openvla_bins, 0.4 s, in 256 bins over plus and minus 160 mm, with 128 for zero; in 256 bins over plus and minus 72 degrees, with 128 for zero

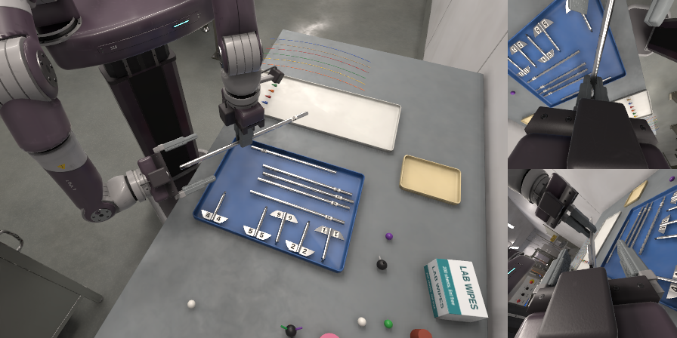R -117 -22 677, 88 -40 27, 37 92 15, 89. L -22 -70 699, 0 55 83, -49 -73 48, 9. Base. Camera 717, 0 -56 -83

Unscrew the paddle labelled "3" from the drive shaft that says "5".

129 125 123 128 128 128 255 128 128 128 128 128 128 0 128 128 128
